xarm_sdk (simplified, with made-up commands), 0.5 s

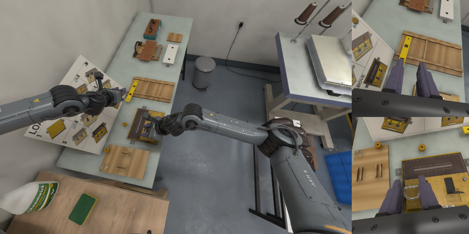R 415 159 935, 9 70 -71, 99 -12 0, 32. L 600 293 1002, 74 -5 -67, -7 -100 0, 27. Base. Camera 220 2 1550, 41 2 -91, 4 -100 0
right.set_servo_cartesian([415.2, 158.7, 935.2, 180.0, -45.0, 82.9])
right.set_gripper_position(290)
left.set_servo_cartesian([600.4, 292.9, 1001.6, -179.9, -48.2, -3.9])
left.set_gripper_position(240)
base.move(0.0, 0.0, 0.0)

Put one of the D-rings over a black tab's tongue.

right.set_servo_cartesian([508.1, 135.5, 917.9, 179.5, -45.1, 81.9])
right.set_gripper_position(2)
left.set_servo_cartesian([600.5, 293.0, 1001.7, -179.9, -48.2, -3.9])
base.move(0.0, 0.2, 0.0)
